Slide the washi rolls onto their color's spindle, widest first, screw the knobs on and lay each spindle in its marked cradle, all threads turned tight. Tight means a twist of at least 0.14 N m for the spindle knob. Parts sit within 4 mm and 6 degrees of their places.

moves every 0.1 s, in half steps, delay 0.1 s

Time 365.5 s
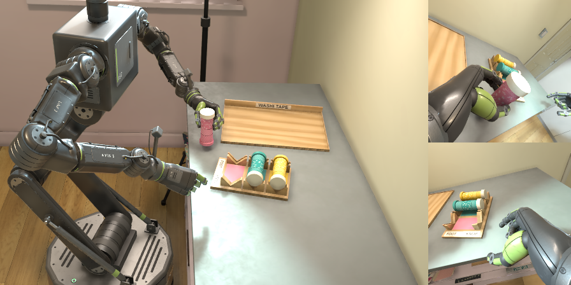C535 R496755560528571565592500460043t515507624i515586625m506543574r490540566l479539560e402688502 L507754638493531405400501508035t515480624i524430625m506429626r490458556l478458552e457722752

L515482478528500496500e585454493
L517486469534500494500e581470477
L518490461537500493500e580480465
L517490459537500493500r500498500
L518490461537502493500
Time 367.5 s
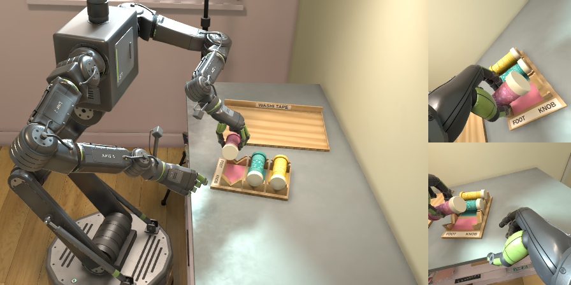C535 R496755560528571565592500460043t515507624i515586625m506543574r490540566l479539560e402688502 L527749600510599508402509518035t517481624i524430625m506430626r490457556l478458551e512698679

L510524473526500496500
L505536486512500497500
L502530500503500497500
hold
L499500502
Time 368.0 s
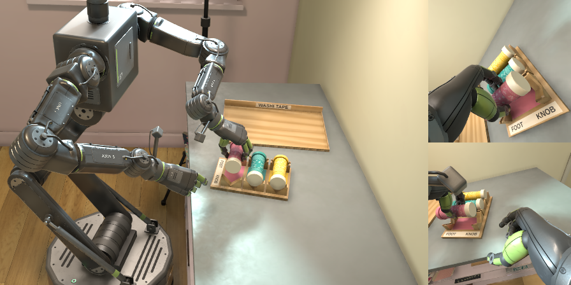C535 R496755560528571565592500460043t515507624i515586625m506543574r490540566l479539560e402688502 L529756595513596524402509519035t516480624i524430625m506430626r490457556l478458551e509698665

hold
hold
Lt499483497
hold
L497494503
hold
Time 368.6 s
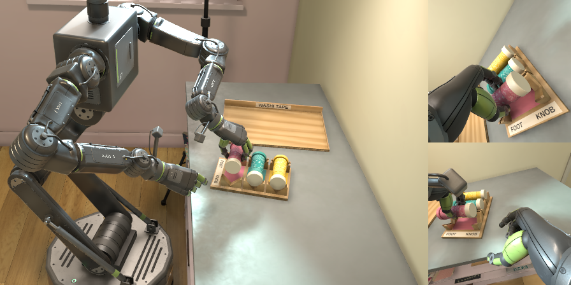C535 R496755560528571565592500460043t515507624i515586625m506543574r490540566l479539560e402688502 L529756595513596523402509520035t515481624i524430625m506430626r490457556l478458551e509699665

hold
hold
L500514500504500499500
L501528498508500498500e486532483
L500532498506500499500e481550490
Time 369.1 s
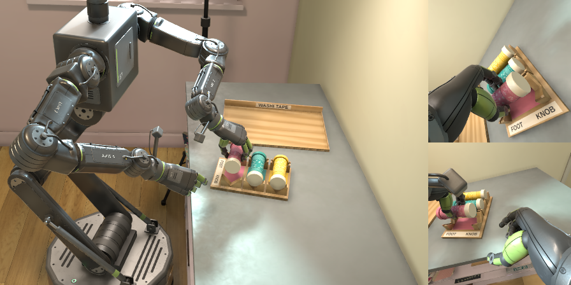C535 R496755560528571565592500460043t515507624i515586625m506543574r490540566l479539560e402688502 L529758595514596525402509520035t515481624i524431625m506430626r490457556l478458551e507702664

L498528500504500499500e482546494
L499520502
L499514502t500487498i499505499m500508498
Lt500496499i500502499m500503499
Lt500501500i500499500m500499500
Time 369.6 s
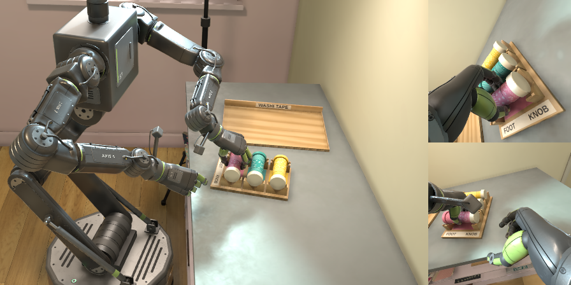C535 R496755560528571565592500460043t515507624i515586625m506543574r490540566l479539560e402688502 L529765595514595528402509520036t515481624i524431625m506430626r490457556l478458551e505708663

Lt500503500i500497500m500497500
Lt500504500i500495500m500495500
Lt500508500i500489500m500489499r500502503l501502502
L499498502t500505500m500492499r500501503l500501503
Lt500501500i500494500r500501505l501502506
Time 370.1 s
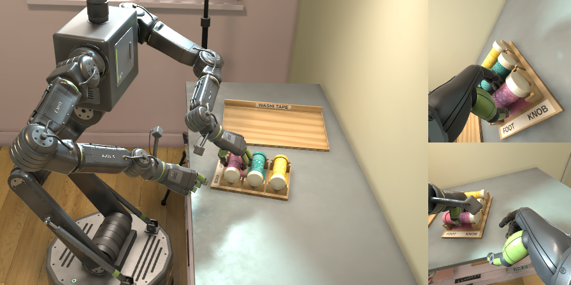C535 R496755560528571565592500460043t515507624i515586625m506543574r490540566l479539560e402688502 L529765595514595528402509520052t515488624i524422625m507421625r490458558l479459552e505708663

Lr500501503
Lr500503504l500500503
Lr500502504l500500502
Ll500500502
hold
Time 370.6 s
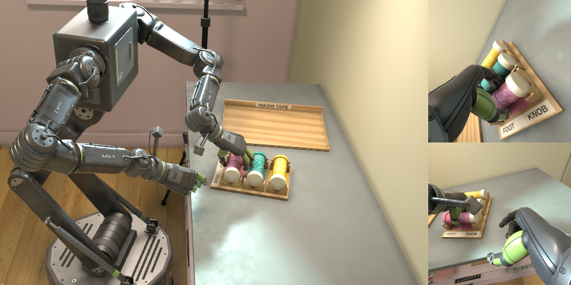C535 R496755560528571565592500460043t515507624i515586625m506543574r490540566l479539560e402688502 L529765595514595528402509520054t515488624i524419625m507419625r490460563l478460558e505708663

Lr500499501
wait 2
L499478502r500500501
L499456502
L499438504
L494430508t500506500i499494500m500494500
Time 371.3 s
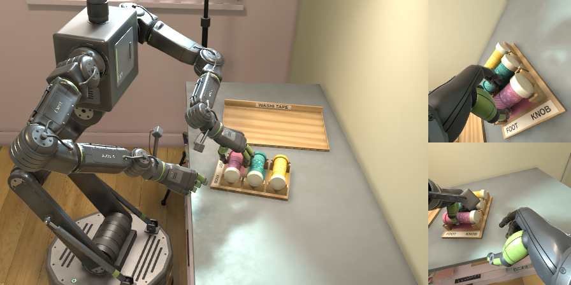C535 R496755560528571565592500460043t515507624i515586625m506543574r490540566l479539560e402688502 L529759595514595528402509520054t515488624i524419625m507419625r490460566l478461559e506705664

L486430526t500508500i499492500m500492500e517466519
L476436547e518470535
L466442565i500497500e521462546
L460448575e522444550
L459452578e520428551
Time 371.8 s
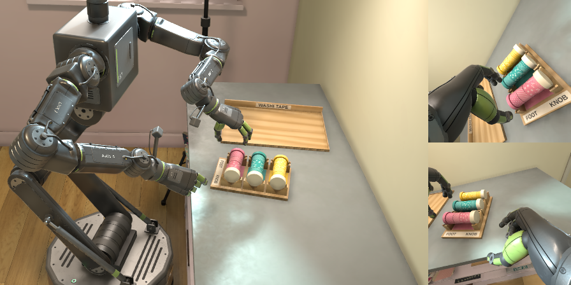C535 R496755560528571565592500460043t515507624i515586625m506543574r490540566l479539560e402688502 L525743604514595527402509520069t515495624i523411625m507411625r490460566l478461559e511698671

L460454575e515418548
L467464561e511426538
L476474545e504444526
L485488524e500472510
hold
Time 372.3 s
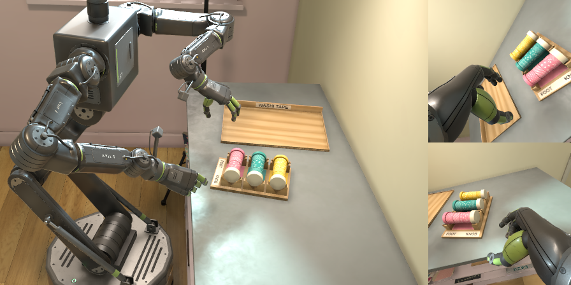C535 R496755560528571565592500460043t515507624i515586625m506543574r490540566l479539560e402688502 L516732621515595528402509520070t515495624i523411625m507411625r490460566l478461559e514678684

L499500502
hold
hold
hold
hold
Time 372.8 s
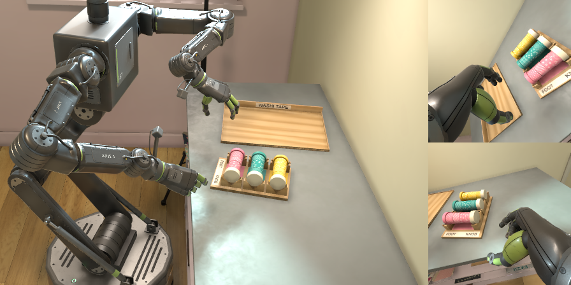C535 R496755560528571565592500460043t515507624i515586625m506543574r490540566l479539560e402688502 L516732621514595528402509520070t515495624i523411625m507411625r490460566l478461559e514678684

L499498502
hold
hold
hold
hold
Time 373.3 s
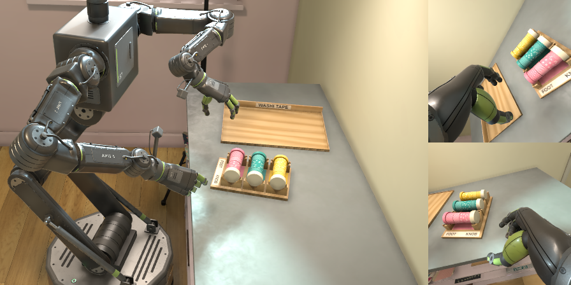C535 R496755560528571565592500460043t515507624i515586625m506543574r490540566l479539560e402688502 L515732621514595528402509520070t515495624i523411625m507411625r490460566l478461559e514678684

done
